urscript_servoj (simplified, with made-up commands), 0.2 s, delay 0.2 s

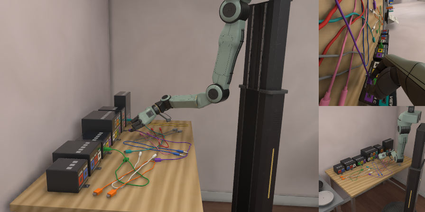R joints 58 4 77 61 -61 -149, 499 -344 56, 61 -50 -62, 63 78 0, 5, tips 19 39 148, 21 72 150, 8 53 80, -13 50 71. Torso joints 793. Base. Camera 862 1182 525, -32 -93 -20, -95 32 1
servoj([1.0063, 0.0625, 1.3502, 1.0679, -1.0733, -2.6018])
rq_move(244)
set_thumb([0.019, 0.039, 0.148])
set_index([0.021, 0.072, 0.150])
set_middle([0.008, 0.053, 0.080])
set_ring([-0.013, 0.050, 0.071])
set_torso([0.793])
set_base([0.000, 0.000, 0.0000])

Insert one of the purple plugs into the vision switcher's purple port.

servoj([1.0086, 0.0696, 1.3419, 1.0704, -1.0822, -2.6093])
rq_move(255)
set_thumb([0.021, 0.054, 0.144])
set_index([0.023, 0.057, 0.145])
set_middle([0.008, 0.054, 0.076])
set_ring([-0.013, 0.052, 0.068])
